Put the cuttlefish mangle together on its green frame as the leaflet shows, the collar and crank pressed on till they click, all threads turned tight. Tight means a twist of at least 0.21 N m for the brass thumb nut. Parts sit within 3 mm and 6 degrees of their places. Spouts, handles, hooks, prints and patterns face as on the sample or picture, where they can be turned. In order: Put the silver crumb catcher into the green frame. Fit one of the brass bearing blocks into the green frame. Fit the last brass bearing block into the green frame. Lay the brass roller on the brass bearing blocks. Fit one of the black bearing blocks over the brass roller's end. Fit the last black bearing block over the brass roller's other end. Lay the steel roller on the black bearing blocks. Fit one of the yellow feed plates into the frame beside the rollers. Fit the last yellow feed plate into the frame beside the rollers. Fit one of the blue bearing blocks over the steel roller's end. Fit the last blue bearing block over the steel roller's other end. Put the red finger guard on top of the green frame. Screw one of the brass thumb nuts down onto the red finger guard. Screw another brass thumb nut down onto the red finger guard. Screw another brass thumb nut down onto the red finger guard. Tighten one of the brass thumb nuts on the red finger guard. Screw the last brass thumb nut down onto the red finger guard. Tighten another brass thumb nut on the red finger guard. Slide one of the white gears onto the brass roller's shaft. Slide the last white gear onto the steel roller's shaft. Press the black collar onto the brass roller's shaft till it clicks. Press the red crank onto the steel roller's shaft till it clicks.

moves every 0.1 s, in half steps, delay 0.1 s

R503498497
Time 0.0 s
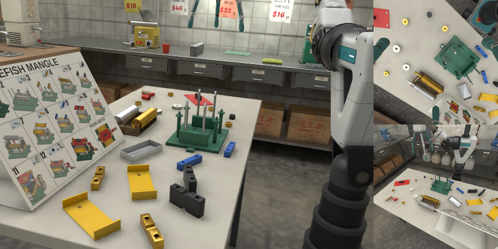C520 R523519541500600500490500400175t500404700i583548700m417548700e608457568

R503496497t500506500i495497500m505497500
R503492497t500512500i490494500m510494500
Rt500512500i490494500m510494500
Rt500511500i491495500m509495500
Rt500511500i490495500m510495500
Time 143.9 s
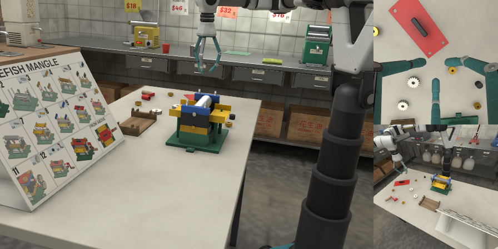C520 R520572608503600501576499435041t500472699i523513699m477514699e603492636

R492552561497400503500m499500500e506502500
R494554560499398501500e503504500
R492554558500400503500e500502500
R493558551500412503500e494500500
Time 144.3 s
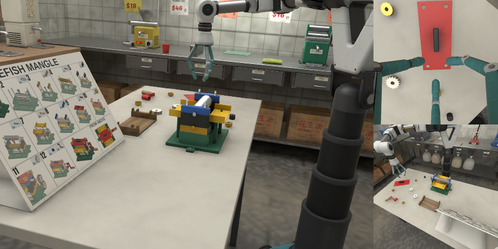C520 R519582619502600500600498491045t500471699i524514700m475514699e604493636

R496562540500430503500e487504499
R497552524499456501500
R499538510
R501520501
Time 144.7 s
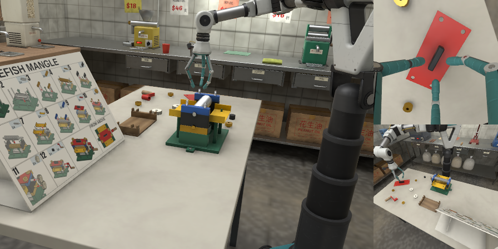C520 R517593626501600500595500530045t500471699i524514700m475514699e602493636

R504508498501498501500
hold
hold
hold
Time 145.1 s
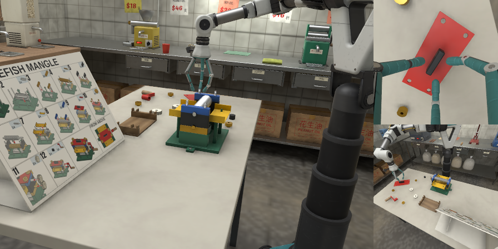C520 R517595626500600500595500532045t500471699i524514700m475514699e602493636

hold
hold
R500496497
hold
hold
R501496499
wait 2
R503506497
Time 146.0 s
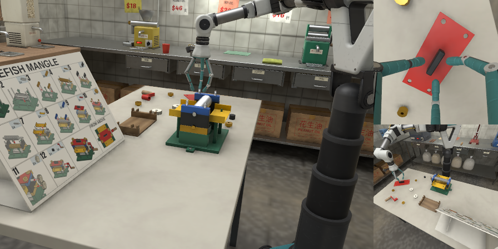C520 R517595626500600500595500532045t500471699i524514700m475514699e602493636

R503516497500502500500
R503528497
R504536498
R501534499
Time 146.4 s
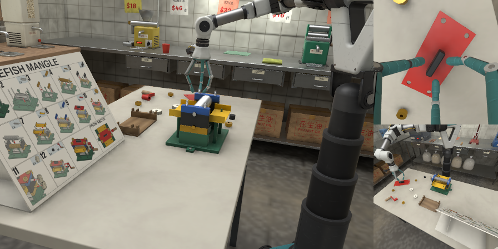C520 R517598626500600500595500531045t500471699i524514700m475514699e600493636

R501528499
R501514499
hold
R503498497
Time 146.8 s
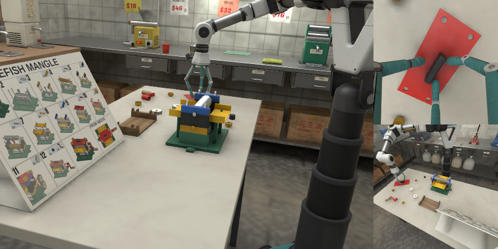C520 R517603626500600500595500531045t500471699i524514700m475514699e598493635

hold
hold
Rt500506501i497498500m504498500
Rt500505501
Rt500506501
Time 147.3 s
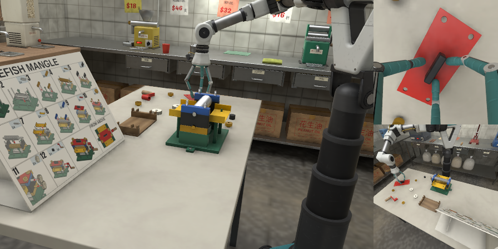C520 R517603626500600500595500531038t500476700i522513700m478513699e599493635

Rt500507500
Rt500508499
Rt500508499
Rt500508499
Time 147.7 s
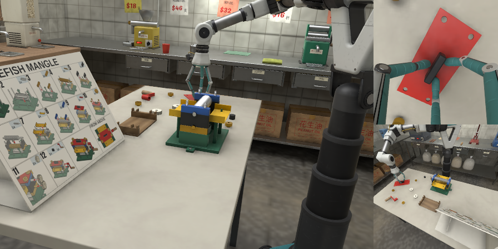C520 R517603626500600500595500531030t500485700i521512700m479512699e599493635

Rt500508499
Rt500508499
Rt500509498
Rt500510497i499498499m500498500
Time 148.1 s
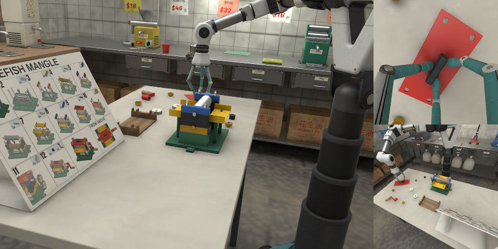C520 R517603626500600500595500531028t500491700i521514700m479514699e599493635

Rt500511496i499496498m500495500
Rt500512495i499493498m500493500
Ri499491498m501491500
R503488497i498489499m501489500
R501476493500498500500e506508500
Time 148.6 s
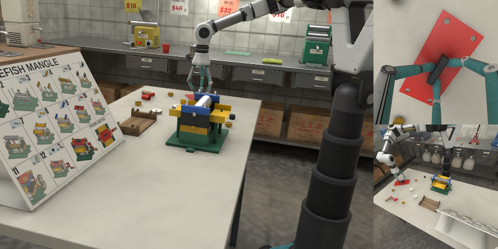C520 R517603626500600500595500531027t500492699i521514699m479514700e599493635

R500462476500488500500
R501450455500474500500
R500444424500454500500
R497440397500438500500
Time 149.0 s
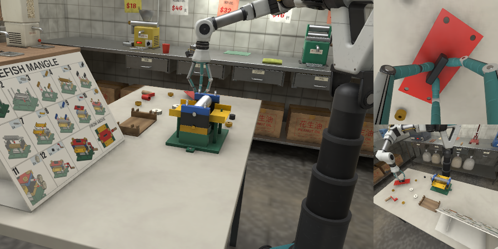C520 R517597621500600500592500540026t500491699i521513700m478513701e600493636

R497440377500426500500e470496497
R496440369500420500500e460494496
R496438366499418499500e453496495
R498438364499418499500
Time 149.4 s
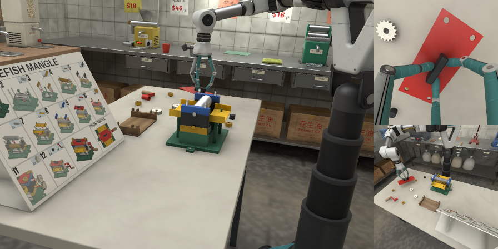C520 R516587600500600501564500577026t500491699i521513700m478513701e594491635

R498438364499418499500
R498438364500418500500
R498438364500418500500
R498438364500418500500
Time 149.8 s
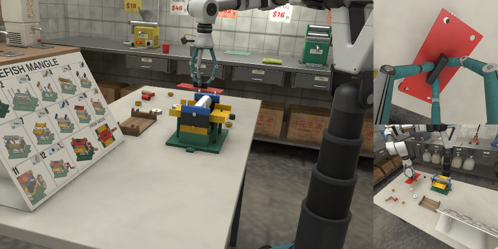C520 R516576576500600500518500598026t500491699i521513700m478513701e580488632

R498440364499418499500
R498442364499418499500
R499450363499418499500
R499456360500416500500e390468433
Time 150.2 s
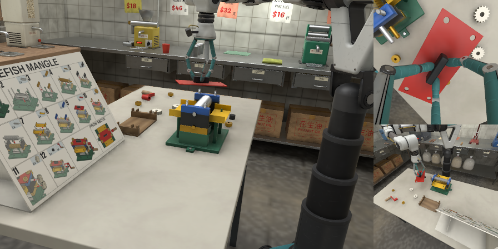C520 R515566552500600500467500594026t500491699i521513700m478513701e560484623

R499468357500416500500e387462419
R497476356500418500500
R497486359499420499500
R499492366497424500500
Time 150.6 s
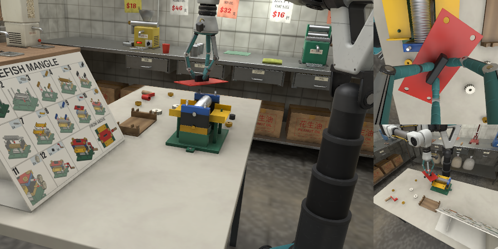C520 R514561526500600501424499565026t500491699i521513700m478513701e538478606

R498496384497436500500
R501502408499448501500
R501508441499466501500
R503514470500482500500
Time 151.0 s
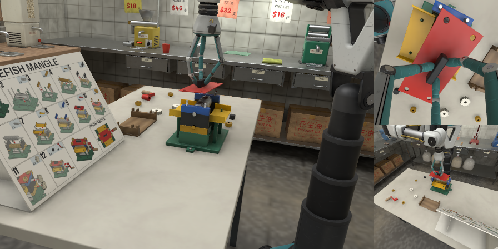C520 R513561506500600501405500531026t500491699i521513700m478513701e527476591

R504510490
R503504497
R501498499499500501500
hold
